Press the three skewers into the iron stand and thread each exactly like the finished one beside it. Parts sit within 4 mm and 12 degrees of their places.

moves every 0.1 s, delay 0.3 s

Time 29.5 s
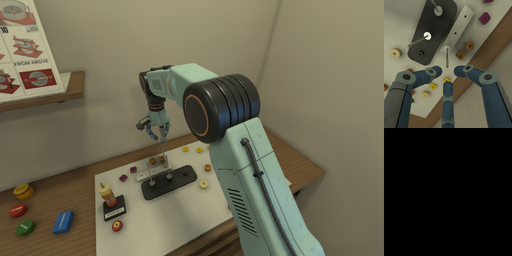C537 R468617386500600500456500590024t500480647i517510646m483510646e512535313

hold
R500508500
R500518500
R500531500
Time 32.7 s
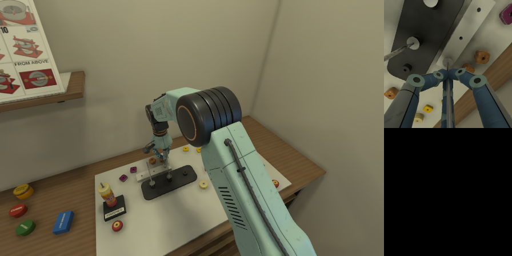C537 R468646385500600500456500590001t500491647i507504648m492504648e509543319

R543483484
R547497483
R541508485
R528513489
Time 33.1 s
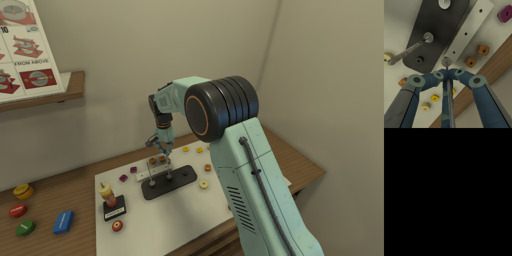C537 R477633382500600501456499590000t500492647i507504647m493504647e517532311

R514510495
R505504499
hold
hold
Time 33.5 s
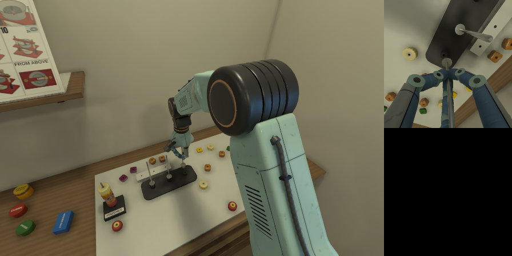C537 R493637376499600500456500590000t500492647i507504648m493504647e523528308

R498504501
R497509502
R498509502
R499507501
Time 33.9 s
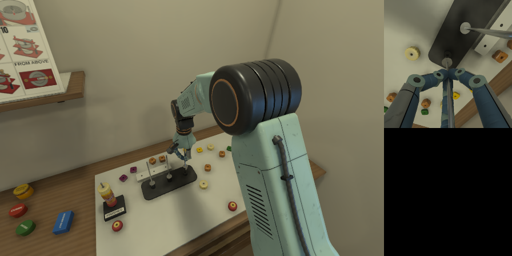C537 R493637376500600500456500590000t500492647i507504648m493504647e523528308

R500505500
R500505500
hold
hold
